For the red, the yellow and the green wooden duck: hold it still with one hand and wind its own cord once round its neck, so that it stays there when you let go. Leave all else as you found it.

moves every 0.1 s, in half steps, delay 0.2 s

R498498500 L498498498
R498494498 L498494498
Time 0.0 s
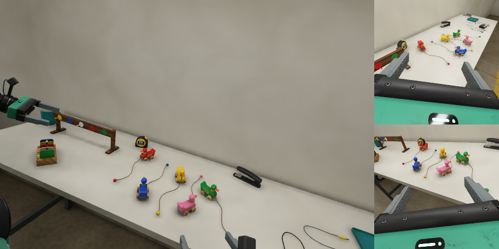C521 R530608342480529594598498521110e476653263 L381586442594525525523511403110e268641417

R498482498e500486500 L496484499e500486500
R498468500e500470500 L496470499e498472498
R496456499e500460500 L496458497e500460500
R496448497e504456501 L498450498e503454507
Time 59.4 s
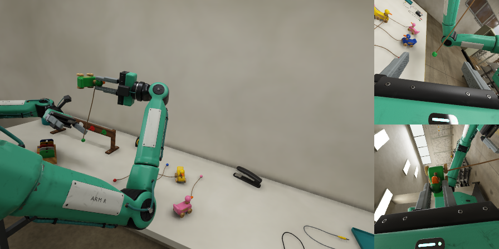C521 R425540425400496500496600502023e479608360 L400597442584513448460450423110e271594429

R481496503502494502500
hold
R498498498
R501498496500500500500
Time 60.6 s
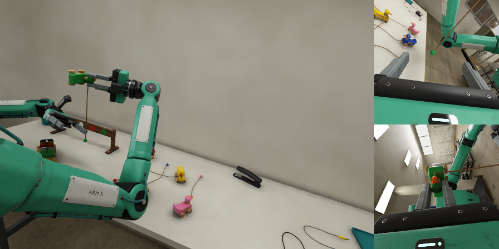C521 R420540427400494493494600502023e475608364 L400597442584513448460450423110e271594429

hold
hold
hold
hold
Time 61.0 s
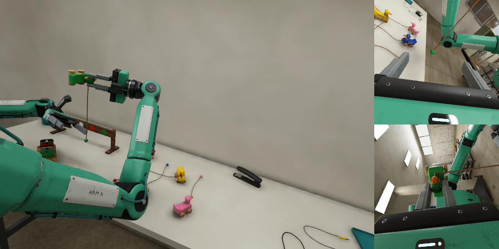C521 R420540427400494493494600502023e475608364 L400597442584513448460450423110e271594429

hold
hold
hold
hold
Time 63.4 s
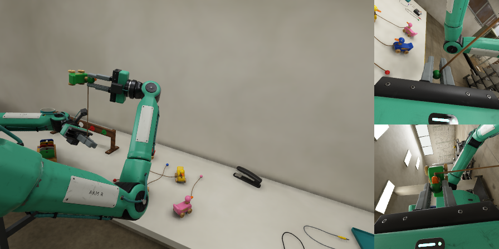C521 R420540427400494493494600502023e475608364 L425604427584513448460450423013e290601430

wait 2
L498496473493498503500
L496490445487498508500
L492478416480496513500e480478509
L493468396471496518500
L491452379464496523500
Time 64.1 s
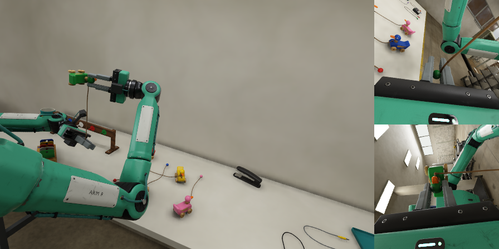C521 R420540427400494493494600502023e475608364 L425603420584513448463443426013e286599431

L492436374460496524500
L496420378460494524500
L499408385458494526500
L505398398458496526500
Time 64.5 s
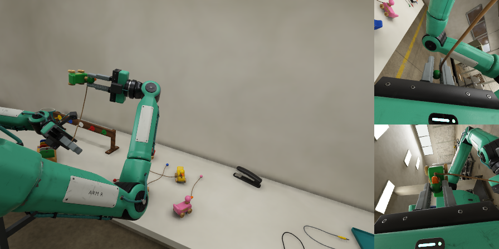C521 R420540427400494493494600503023e475608364 L423592394585513448478420444013e286582439

L513392413458496526500
L514382429458494526500
L512370443457494528500
L506362462455494528500
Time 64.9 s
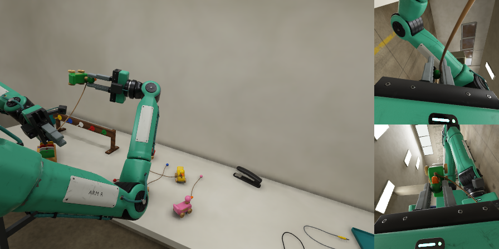C521 R420540427400494493494600502023e475608364 L425569374584513448497404472013e301543447

L499356480454492528500
L498354502451492529500
L501356522451494529500
L488368541454494526500
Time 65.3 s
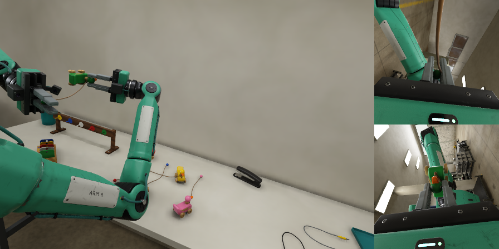C521 R420540427400494493494600503023e475608364 L427539367584514448520402506013e301514442

L467376558456492526500
L453388574458494524500
L448398589458494524500
L463414604460494524500
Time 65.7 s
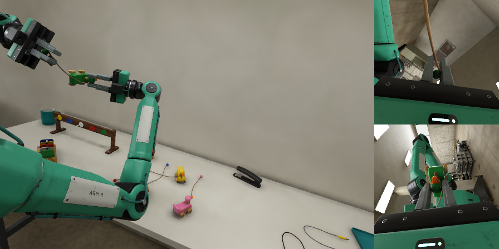C521 R420540427400494493494600502023e475608364 L423511378584514448538417540013e286501434

L483426617458494524500
L510442627455494528500
L529458632453492530500
L543478632451492529500
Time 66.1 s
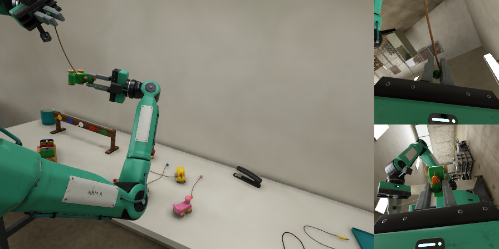C521 R420540427400494493494600502023e475608364 L416493402584513447550442565013e279496429

L549496633451490529500
L552520629453490530500
L555540623451492529500e594518522
L556562613451492529500
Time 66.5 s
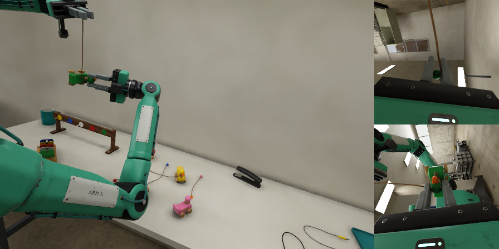C521 R420540427400494493494600502023e475608364 L425489431584513447554481582013e294495432

L556580603451490529500
L552600588451490531500
L544614573449492531500
L537626554449490531500
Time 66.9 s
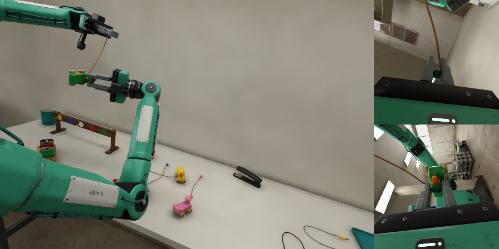C521 R420540427400494493494600502023e475608364 L437504456584513447549525584013e313504437

L531634535449490531500e556570518
R496498497 L518640515449492531500e538564514
L507642497449492531500
L494640475449492533500
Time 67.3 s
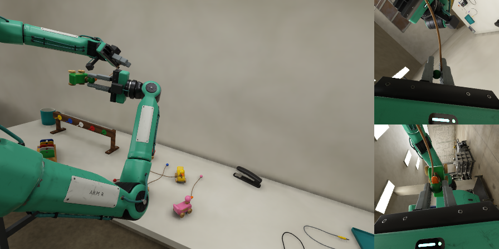C521 R420540427400494493494600502023e475608364 L445531467584513448533565568013e324517441

L480634459449492533500
L471626439446492535500
L465616422446492535500e468526509
L461598405447492533500e465516507
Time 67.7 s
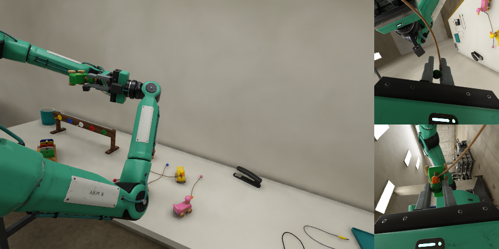C521 R420540427400494493494600502023e475608364 L443562461584513448509592538013e319528444

L457584393447492533500e461514506
L459560395453494530500e465506503
L461540405460496526500
L470522427471498520500
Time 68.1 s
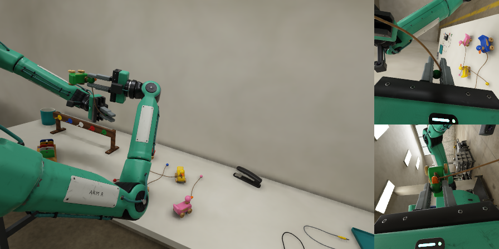C521 R420540427400494493494600503023e475608364 L435583441585513448484599498013e310530446

L479510448480498513500
L490502472
L496500489498500502500
hold
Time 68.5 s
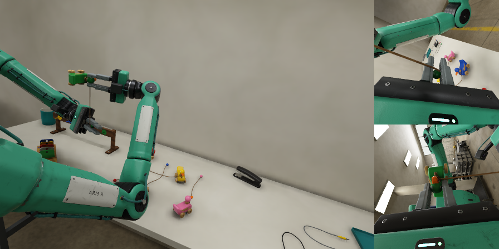C521 R420540427400494493494600502023e475608364 L430588427584514448471593478013e306529446

hold
hold
hold
hold
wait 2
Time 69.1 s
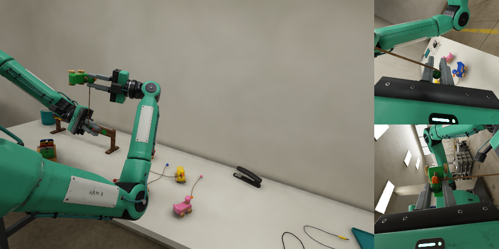C521 R420540427400494493494600502023e475608364 L430588427584514448471593478013e306529446

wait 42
L500498498498500500540
L500498498498500500540
L498498498500500500531
hold
hold
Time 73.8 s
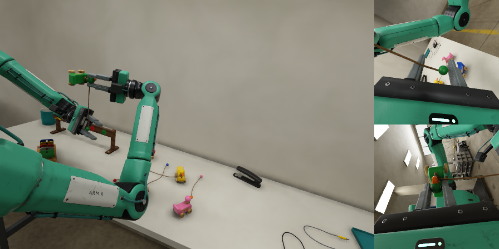C521 R420540427400494493494600502023e475608364 L430588427584513448471593477056e306530446

hold
L494496511
L487494534
L465492558
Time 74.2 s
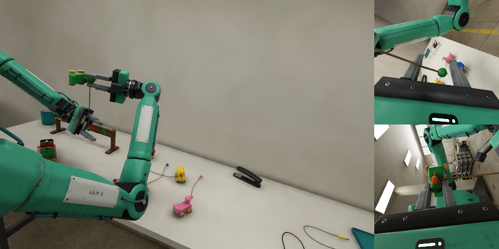C521 R420540427400494493494600503023e475608364 L429588428584513448471593477056e306529446

L433488571
R502500498500502498500 L417484567
R512504498503504496500 L424484549
R527508498505510493500 L449490531e474492496
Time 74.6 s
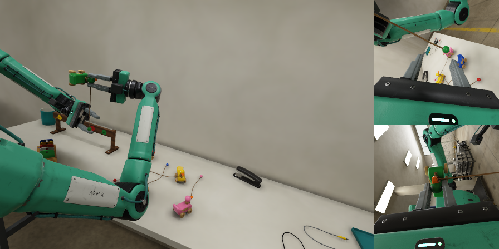C521 R420540427400494494494600503023e475608364 L417585442584513448471593477056e298526445

R543514498506516487500 L480496511e494498499
R555520500509522481500 L494500499509502495503e500502500
R561522501509528477500 L491504495522504485500
R564524501510536471500 L481506495540506476510
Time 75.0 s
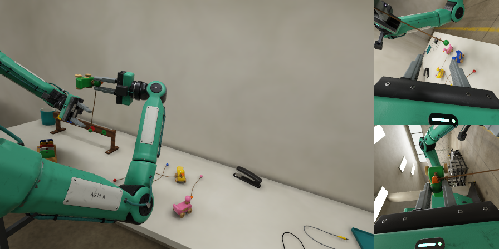C521 R429543427400504505504600507023e482607359 L411585446584514448472594480056e294525444

R566526502509542467500 L471510494556508466500
R573528501506548462500 L467510493565510459517
R581530502502554460500 L465512493569510458500
R584530504498558461500 L465514493571510458509
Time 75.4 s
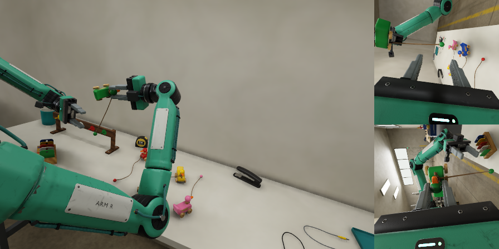C521 R444549428410526536531595508023e495604345 L405587445584513448496598518071e285531444

R582530504491562464500 L464514495573512456500
R581530502482566471500 L464514495573512456507
R581530502477568480500 L462514494573512456500
R581532502473568490500 L462514494573512454508
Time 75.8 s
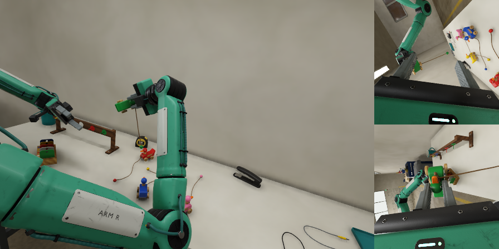C521 R463557429445550567552583481023e506596329 L398590444584513448529571565087e275540442

R581536502473568494500 L462514494573512454500
R579542499474568496500 L465514493571510456507
R577550499474568498500 L465514493571510456500
R573560499473568502500e496500514 L466514495569510458505
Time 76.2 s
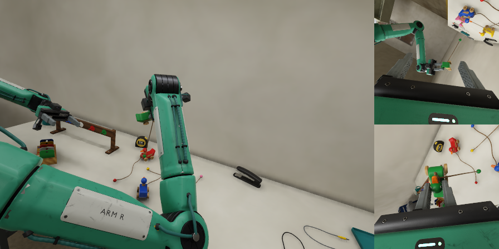C521 R481565430486566574536573441023e512589323 L390594444584513448551514585102e265550439

R569574500476570509500 L468510495562510463500
R557588500484568510500 L475508494549508471503
R543598498493560509500 L482506495535506479500
R535602497499550508500 L490502497522504487500
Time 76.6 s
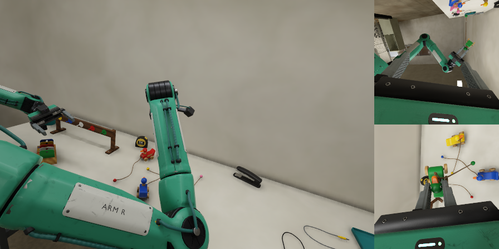C521 R496580430518577561496562422023e510591324 L384597443584514448553461575110e258557435

R537602495503542507500 L494500497509502493500
R555584496503530505500 L498498498502500498500
R579558495
R596540496e507500469
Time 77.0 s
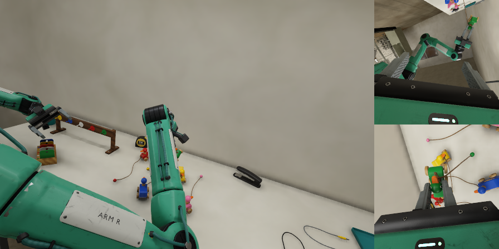C521 R508603430532578553468562429023e507599318 L382597443584514448552450570110e257558434

R598540496 Le507494505
R593550498499502504500
R587556501497504510500
R575560501492508525500
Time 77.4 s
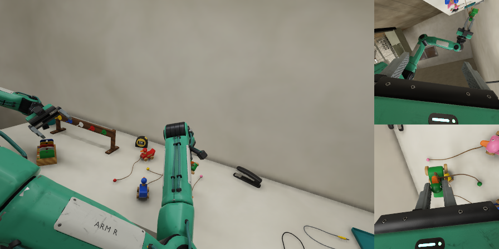C521 R527612429532579553466561429023e508598312 L383597443584514448552450570110e257557434

R564558501487514549500
R552552502481514562500
R546548501479510564500
R540542500481508558500
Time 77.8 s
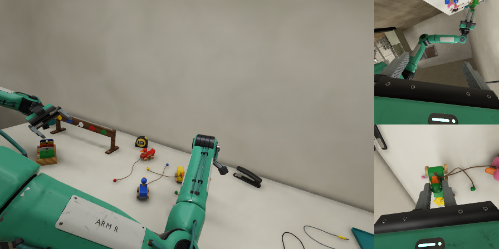C521 R542625430508590543444539427023e507598321 L383597443584514448552450570110e257557434

R536536499485506546500 L496498497
R533532499489502531500
R527524498496500514500
R521518497
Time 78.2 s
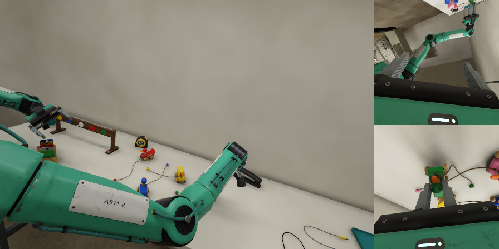C521 R551634430475591533432508427023e506590339 L383597443584514448552450570110e257557434

R515510496
R508504499
hold
hold
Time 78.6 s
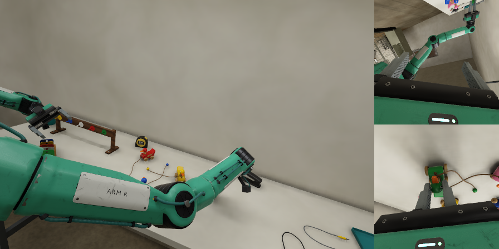C521 R555637430474591533432507427023e505588343 L382597443584514448552450570110e257557434

hold
R499498496
R499498496500500500519
hold
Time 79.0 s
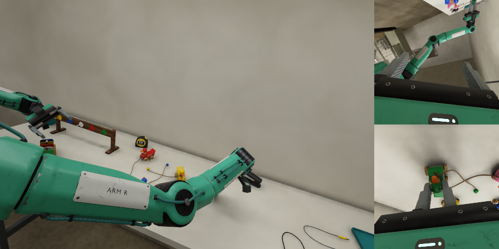C521 R555637431474591532432507427023e505588344 L382597443584514448552450570110e257557434

hold
hold
hold
R501476494
R506450489
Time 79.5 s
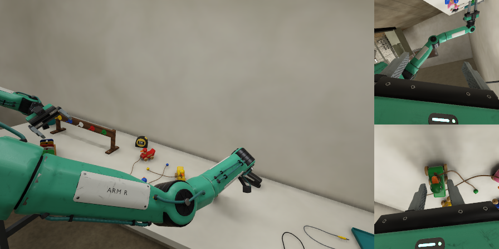C521 R555637430474591532432507427042e505588344 L382597443584514448552450570110e257557434

R502422486501496496500
R490404488501490492503
R457414506502482484500
R419440529503472478500
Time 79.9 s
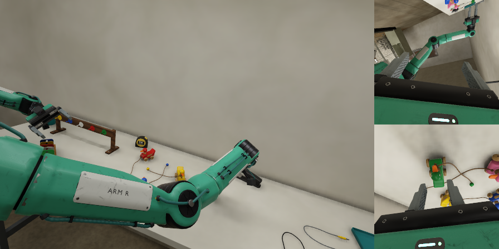C521 R554620428477592532437511423045e508585340 L383597443584514448552450570110e257557434

R396462545504466472500
R390470550504462470503
R390478550503458468500
R391482551505456466500
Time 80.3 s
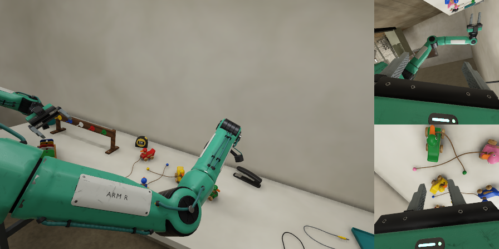C521 R535613437488595530458522412048e507589338 L382597443584514448552450570110e257557434

R393486555505456464500
R395492555505456464504
R397500556505456466500
R399504558505456466500
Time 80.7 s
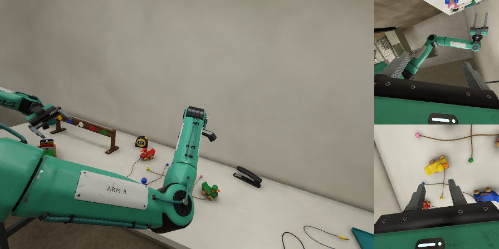C521 R513610449504595531496531405052e503591345 L382597443584514448552450570110e257557434

R396506560505456464500
R394512559505456464504
R396514562505458468500
R396516562504462470500
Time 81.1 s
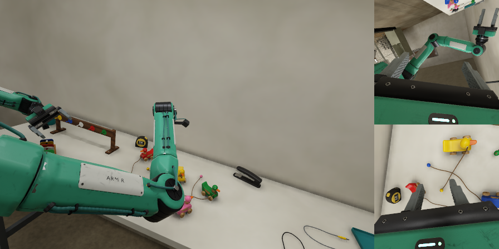C521 R490613463518591537536529411056e497592355 L382597443584514448552450570110e257557434

R405516557504468474500
R418516549503474478500
R436514535502482486500
R454508526503488492500
